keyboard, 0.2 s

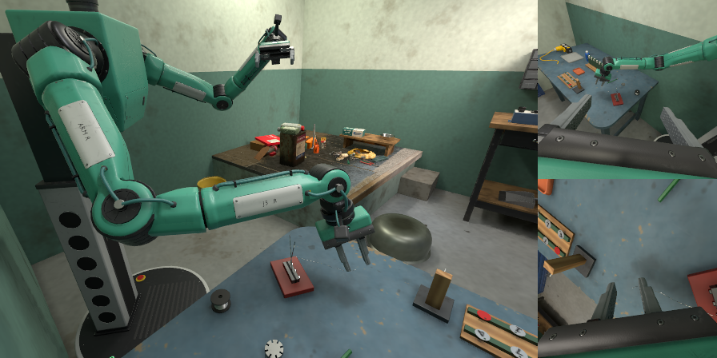R 198 416 455, 38 92 -9, -92 38 -5, 35. L 19 -3 980, -4 41 -91, -99 7 8, 110. Camera 527, 0 41 91, 100 0 0

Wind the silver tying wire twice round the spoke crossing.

R> w1 k9 q21 j2 z3
